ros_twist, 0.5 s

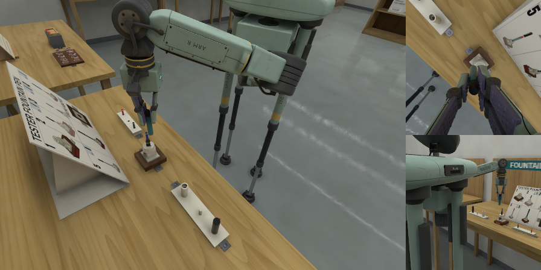R 710 -159 200, 0 0 -100, 41 -91 0, 14. Camera 1072 164 569, -68 -29 -67, -45 89 6

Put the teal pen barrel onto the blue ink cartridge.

twist: {linear: {x: -0.016, y: -0.038, z: -0.024}, angular: {x: 0.00, y: 0.00, z: 0.00}}
gripper: {position: 0.012}
